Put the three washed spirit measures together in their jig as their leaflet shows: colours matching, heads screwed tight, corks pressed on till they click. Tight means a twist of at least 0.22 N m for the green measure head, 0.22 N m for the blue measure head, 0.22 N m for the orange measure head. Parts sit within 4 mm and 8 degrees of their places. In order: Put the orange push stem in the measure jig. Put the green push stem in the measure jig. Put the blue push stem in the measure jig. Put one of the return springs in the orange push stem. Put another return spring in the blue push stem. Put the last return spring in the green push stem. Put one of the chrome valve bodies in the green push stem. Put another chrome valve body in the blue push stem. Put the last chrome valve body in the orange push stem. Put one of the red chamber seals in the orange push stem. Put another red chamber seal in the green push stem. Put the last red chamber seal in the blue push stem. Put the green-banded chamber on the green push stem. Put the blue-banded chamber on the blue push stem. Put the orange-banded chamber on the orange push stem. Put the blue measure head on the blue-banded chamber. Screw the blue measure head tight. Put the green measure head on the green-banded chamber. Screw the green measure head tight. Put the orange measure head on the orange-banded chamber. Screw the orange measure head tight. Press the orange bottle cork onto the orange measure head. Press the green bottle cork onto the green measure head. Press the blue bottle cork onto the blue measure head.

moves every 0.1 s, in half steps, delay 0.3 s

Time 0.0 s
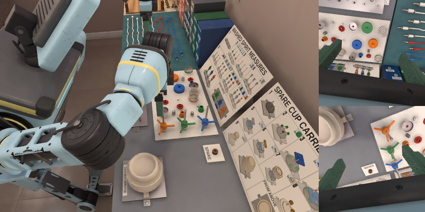C545 R494632383499600499504501600110e461588314 L483611478501600500504500600110e417568517

hold
B499498495
B496494483
B492488467
B488483452
B485479441
B483477435
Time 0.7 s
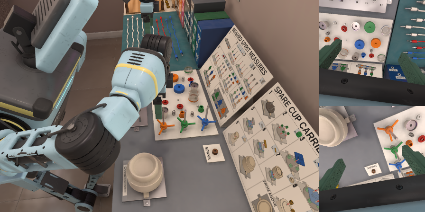C545 R493633377499600499507501600110e459588311 L485611473501600499507500600110e419568515

B482477432
B483478435
B485480443
B488484454
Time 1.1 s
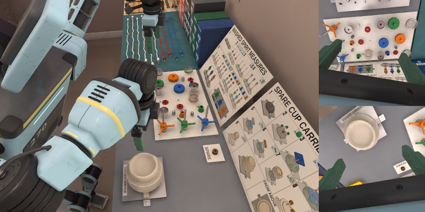C545 R480632346499600500525501597110e437588289 L490611441501600500525500597110e432568496

B492489467
B497495484
hold
hold
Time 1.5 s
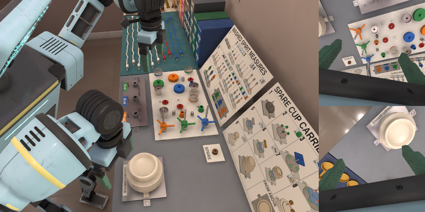C545 R464632321499600500541500591110e410588271 L489611413501600500541500591110e442568475

hold
hold
hold
hold
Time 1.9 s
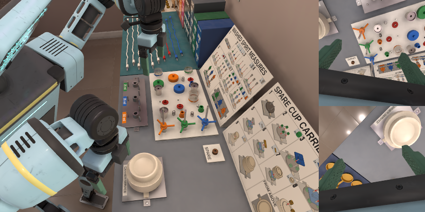C545 R463632319499600500542501591110e406588269 L490611411501600500542500591110e443568472

hold
L502514494500496500500
L505528488500490500500
L509552479500480500500
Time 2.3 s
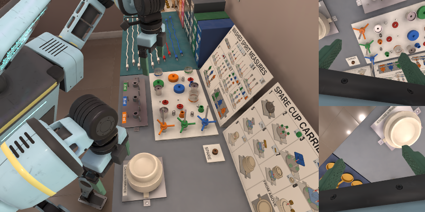C545 R463632319499600500542501591110e406588269 L489611411501600500542500591110e443568472

L514570470500474500460
L515580466500470500460
L515582466500468500460
L514580467500470500460
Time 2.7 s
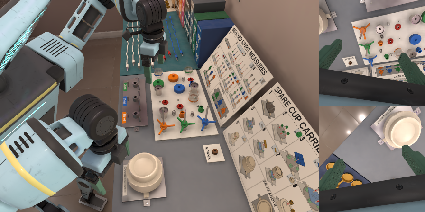C545 R462632319499600500542501591110e406588269 L491619407501600500532500595110e445568471

L514576470500472500460
L512556476500478500463
L507536485500486500500
L504518493498494499500
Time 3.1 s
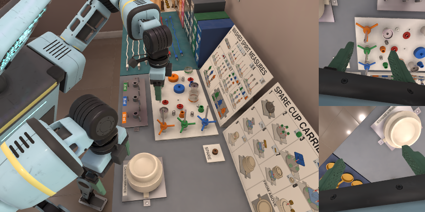C545 R462632319499600500542501591110e406588269 L495639399500600500507500600053e453569462

hold
hold
hold
L501512498
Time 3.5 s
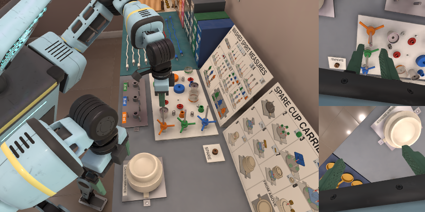C545 R462632319499600500542501591110e406588269 L496644397500600500500500600030e455570459

L503528497
L501540498
L500546500
L500548500e519528503
